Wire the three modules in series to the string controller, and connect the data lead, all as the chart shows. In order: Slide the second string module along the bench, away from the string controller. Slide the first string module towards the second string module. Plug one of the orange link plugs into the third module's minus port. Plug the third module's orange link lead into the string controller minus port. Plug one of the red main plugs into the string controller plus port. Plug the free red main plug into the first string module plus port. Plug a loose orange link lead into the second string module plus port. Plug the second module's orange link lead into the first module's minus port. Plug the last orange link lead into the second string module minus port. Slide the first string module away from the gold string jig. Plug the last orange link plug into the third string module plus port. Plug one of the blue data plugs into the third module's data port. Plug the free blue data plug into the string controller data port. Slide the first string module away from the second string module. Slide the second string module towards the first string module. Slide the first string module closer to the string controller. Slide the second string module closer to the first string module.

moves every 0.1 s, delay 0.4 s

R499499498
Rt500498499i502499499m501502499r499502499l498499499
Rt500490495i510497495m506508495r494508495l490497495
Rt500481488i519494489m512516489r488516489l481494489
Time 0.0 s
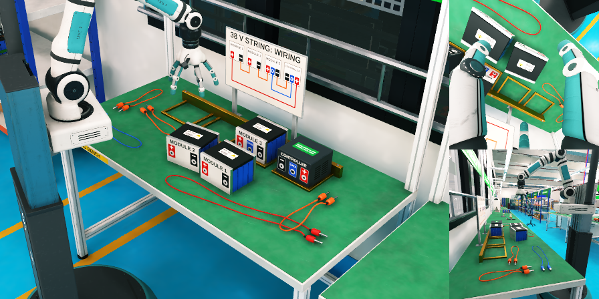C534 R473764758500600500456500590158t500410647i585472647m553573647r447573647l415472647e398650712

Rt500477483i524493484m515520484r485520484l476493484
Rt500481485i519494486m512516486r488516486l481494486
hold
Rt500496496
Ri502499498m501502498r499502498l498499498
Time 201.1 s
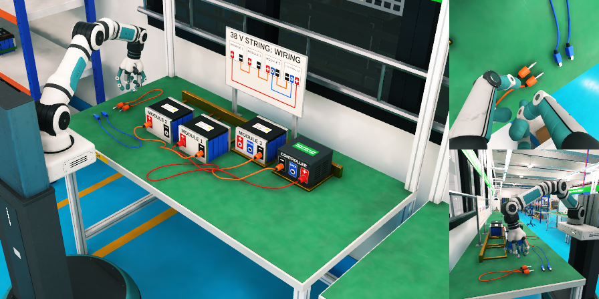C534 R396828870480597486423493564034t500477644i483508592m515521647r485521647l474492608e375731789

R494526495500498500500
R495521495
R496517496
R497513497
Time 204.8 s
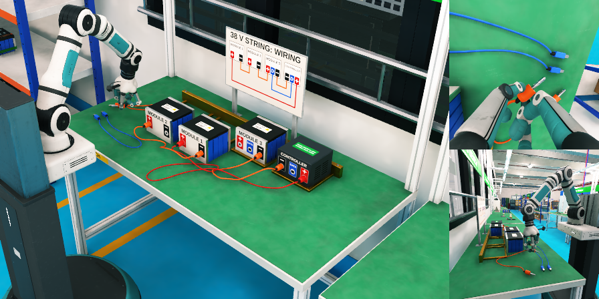C534 R392832839476597505504495600021t500491649i483508592m510520646r488521649l474492608e372705763

R516500472499531501500
R519502473499532501500
R520502474499532500500
R520502474499531500500
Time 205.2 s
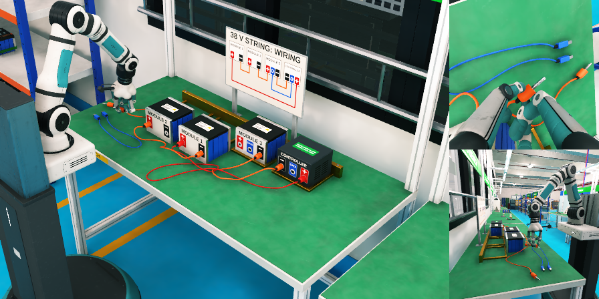C534 R393829826480597515549497587021t500491649i483508592m510520646r488521649l474492608e368698750

R520502473499531501500
R520502473500531501500
R520502474500531500500
R521502474499532500500
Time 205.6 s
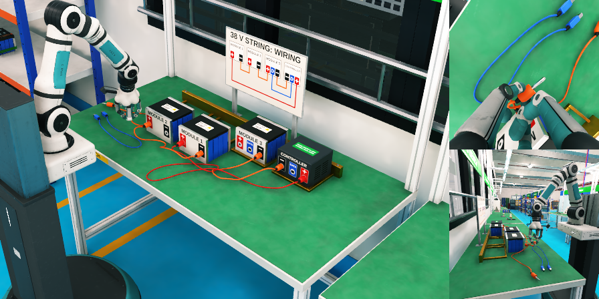C534 R402830813489597523587498549021t500491649i483508592m510520646r488521649l474492608e367695742

R521503474500532500500
R520503474500531500500
R520502474500531500500
R521503475500531500500
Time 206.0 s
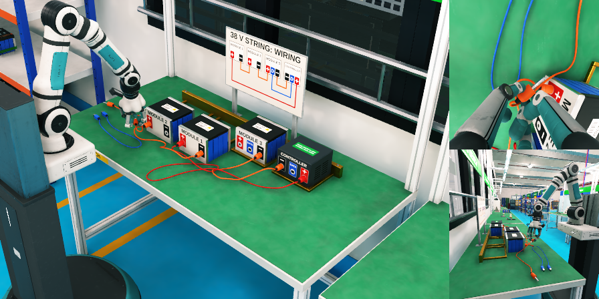C534 R409831803498597525600500510021t500491649i483508592m510520646r488521649l474492608e366693737

R523508481500529500500
R525512489500526500500
R522515500500516500500
R515515508
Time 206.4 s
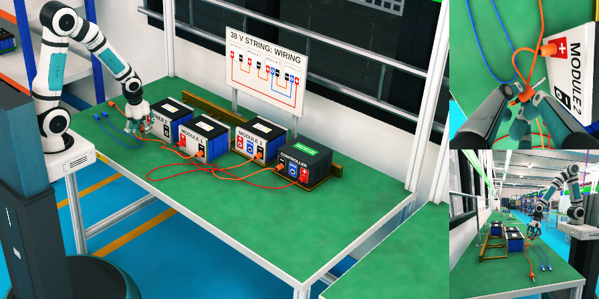C534 R420833790510597523590501457021t500491649i483508592m510520646r488521649l474492608e366693733

R508509507
hold
hold
hold
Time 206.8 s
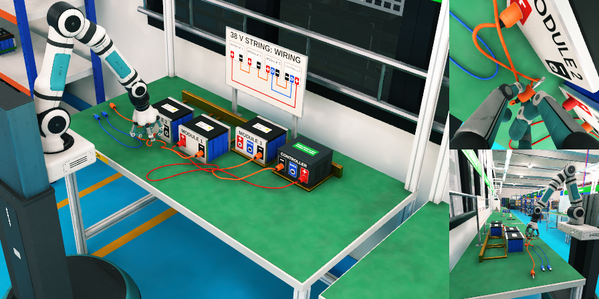C534 R430838786517597518570501428021t500491649i483508592m510520646r488521649l474492608e372695737

hold
hold
hold
R500499501500502500500
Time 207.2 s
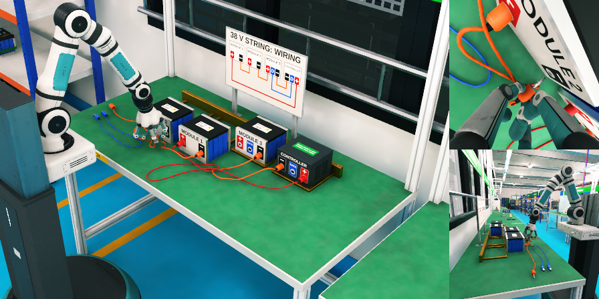C534 R432840788517597518569501428021t500491649i483508592m510520646r488521649l474492608e375696739

R501498503501503500500
R502498503501502500500
R502499503
R502499502500501500500
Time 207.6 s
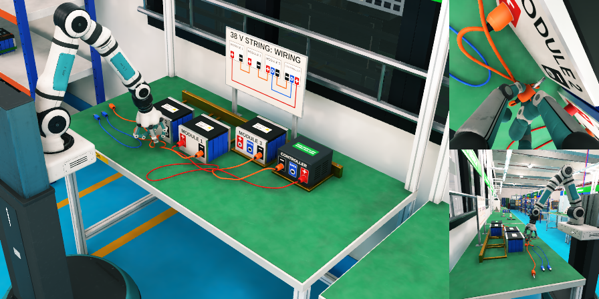C534 R432840788517597518569501428021t500491649i483508592m510520646r488521649l474492608e375696739

R503499502
R503499503
R504499503
R504499503
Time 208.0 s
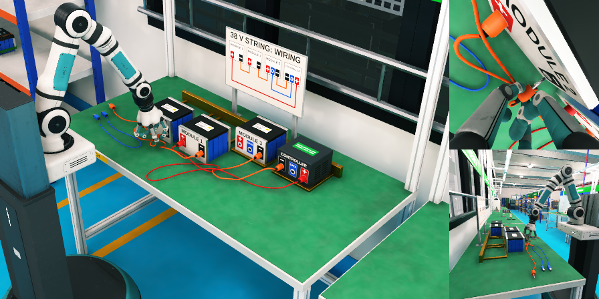C534 R433840790518597518567501426021t500491649i483508592m510520646r488521649l474492608e376697740

R504499503
R504499503
R504499503
R504499504t500505496
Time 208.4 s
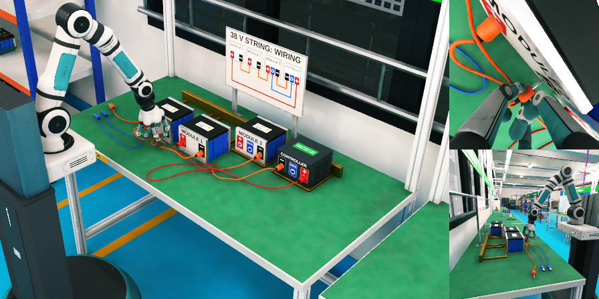C534 R435840791518597518567501425021t500491649i483508592m510520646r488521649l474492608e377697741

R505499504
R500499499500500500500t500505496
Rt500510494m497483492r506493497
Rt500515491m497484492
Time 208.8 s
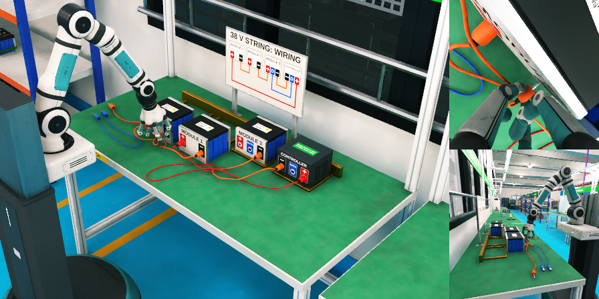C534 R436840792518597517567501425021t500491649i483508592m509520646r488521649l474492608e378698742

Rt500519489
hold
hold
Rt500513492
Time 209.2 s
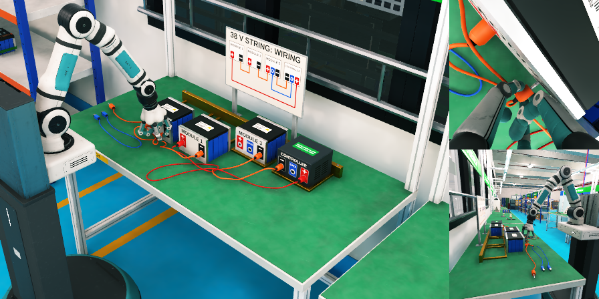C534 R436840792518597517566501425021t500488649i483508592m508518645r487519649l474492608e378698742

R499499500501499500500t500516490
R501499501501498499500t500519489
R503499502501498499500t500522487
R505499504501498498500t500524485
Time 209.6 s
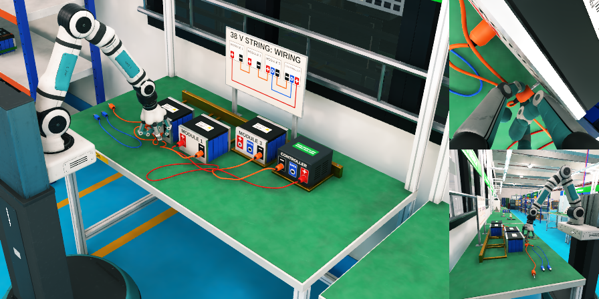C534 R436840792518597517566501425021t500489649i483508592m508519645r487520650l474492608e378698742

R506498505501498498500t500525484
R504499504501498499500
R504498503t500507495
R500499499500501500500t500505496i502500503
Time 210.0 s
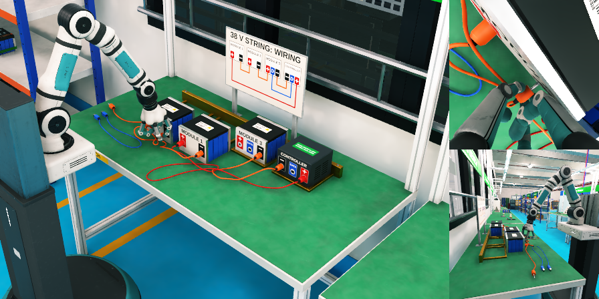C534 R437840793518597518568501427021t500490649i483508592m507520645r486521650l474492608e378698742

hold
R499499500499500501500t500510494
Rt500514491r504494497
Rt500518489m495484491
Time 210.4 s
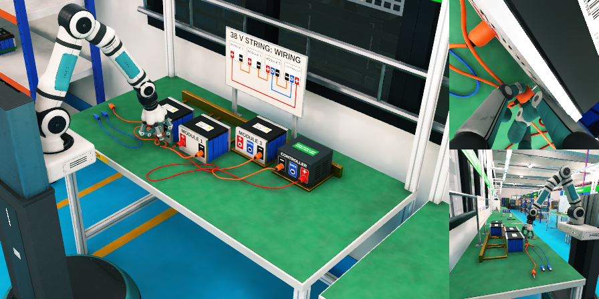C534 R437840793519596520569501428022t500490649i481508590m508520645r487521650l474492608e378698742

hold
Rt500488500m505506500r493505499
Rm506505499r492504499
Rt500487501m506505499r491503499
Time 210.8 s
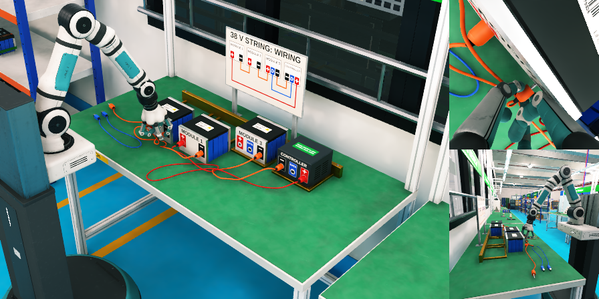C534 R437840793519596519569501427021t500488649i482508591m508518645r487520649l474492608e378698742

Rt500487500m506505500r497502498
Rt500490500m501502501r503499498
Rt500494500m499500501
Rt500499500r504498500
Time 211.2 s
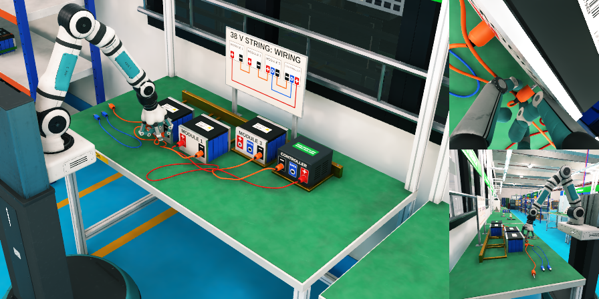C534 R437840793519596519569501427033t500480648i482509591m512522644r482522648l474492608e378698742

Rm498498500
hold
hold
R497500495r501499499
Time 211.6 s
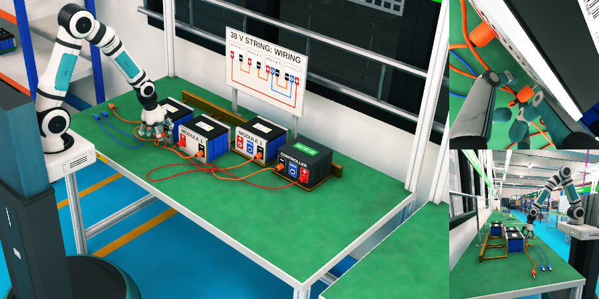C534 R437840793519596519569501427042t500469648i482509591m514525645r483522647l474492608e378698742

R494501490499499500500
R492501487498498501500t500501500m500500501
R493500489499498500500t500504498m502499501
R496500492r500501500
R499500496500499500500
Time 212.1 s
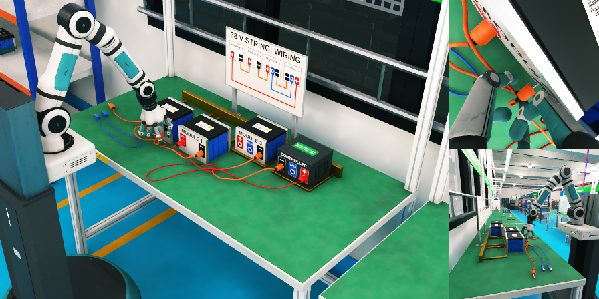C534 R436840792519596519569501427039t500470648i483508592m513523645r484521647l474492608e378698742

Rt500502499m501499501
hold
hold
Rt500501499
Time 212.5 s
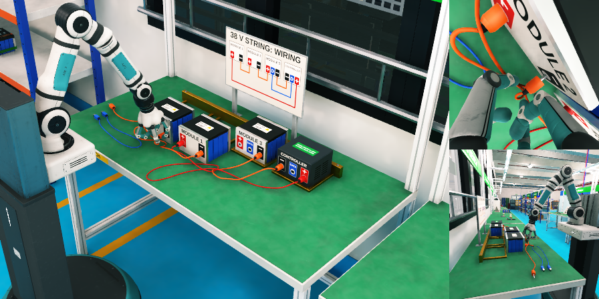C534 R434840789518597518570500429037t500474647i483508593m514522646r485521646l474492608e376697740

R499500499
Rt500501499
hold
hold
Rt500503503m498496500r502496500
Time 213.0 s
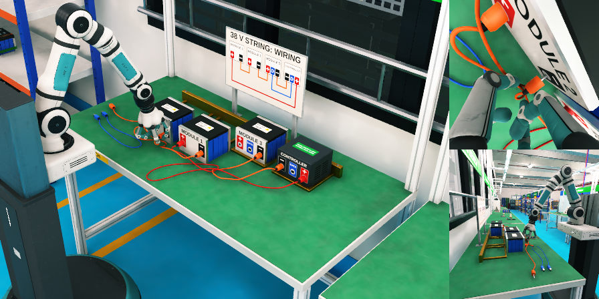C534 R434841789518597518571500429036t500475646i483508593m515522647r485521646l474492608e377697740

Rt500504502m496493497r504494498
Rt500506501
Rt500510498m495492496r504494497
Rt500511497m495493496r504494498
Rt500511496m495493496r504495498
Rt500511495m496492496r504495498
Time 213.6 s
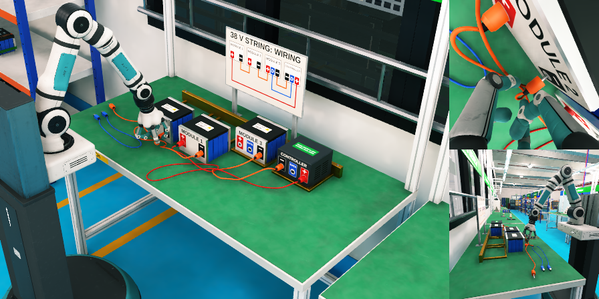C534 R434841789518597518571500429031t500478647i483508593m514519647r486519646l474492608e377697740

Rt500512494m498492496r504495497
Rt500513492r504495497
Rt500511493r504495497
Rt500509494m500490496r504495498
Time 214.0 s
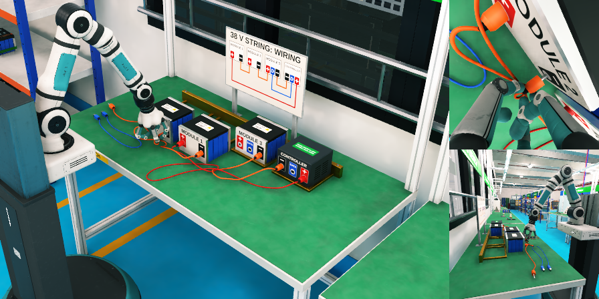C534 R434841788518597518571500429013t500489645i483508593m509515644r491512643l474492608e377697740

R500499499500500500500t500508495
hold
R500499500r503497497
hold
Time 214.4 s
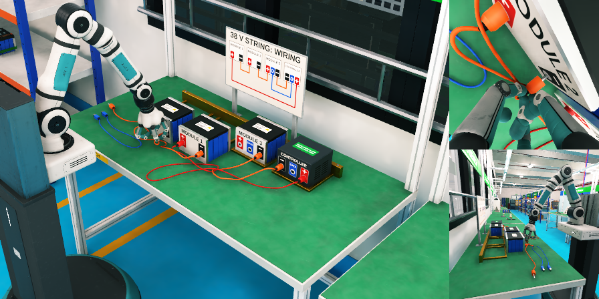C534 R434841788518597518571500429007t500494643i483508593m508515644r494509642l474492608e377697740

R502499502
R505499505
R507499507
R509498509
R511498510
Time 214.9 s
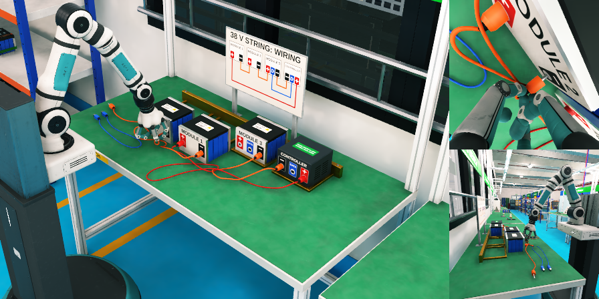C534 R434841788518597518571500429007t500493644i483508593m508515644r494508642l474492608e377697740

R512499511
R514499513
R511500510
R510499509
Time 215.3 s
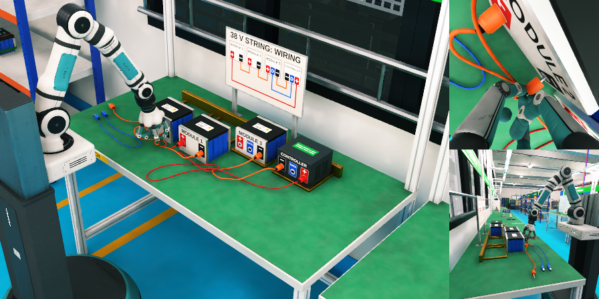C534 R435841789517597517571500429007t500493643i483508593m506515643r492509642l474492608e378698741

Rt500507496m502491497
hold
hold
R506499505501500499500
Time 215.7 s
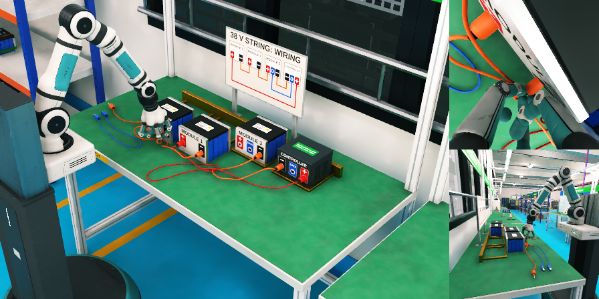C534 R437841791517597517571500429008t500493643i483508593m505515643r491509642l474492608e379699743

R502499501
R499500498500501500500
R496500496
hold
Rm500491496r503497498
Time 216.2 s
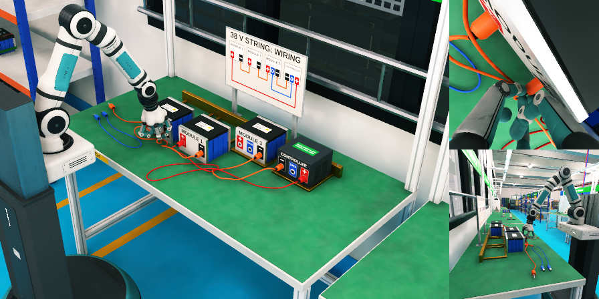C534 R437841791517597517571500429008t500493644i483508593m505515643r491509642l474492608e379699743

hold
Rm499490495
Rt500494500m502503500r498503500
Rt500493501m503503500
